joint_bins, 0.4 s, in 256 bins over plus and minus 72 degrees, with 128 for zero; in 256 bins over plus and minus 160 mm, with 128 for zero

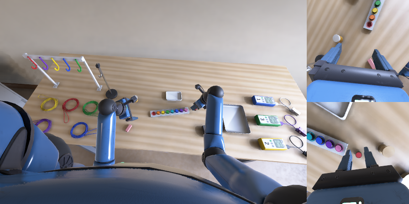R joints 1 17 84 12 -92 131, 577 -178 32, 16 20 -97, 76 -65 -1, 38. L joints 9 -13 131 18 -93 112, 428 200 121, 45 -24 -86, -83 -47 -30, 94. Torso joints 693. Camera 97 13 803, 51 10 -85, 19 -98 0

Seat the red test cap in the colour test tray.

128 128 125 128 131 127 0 128 128 128 128 128 128 255 128
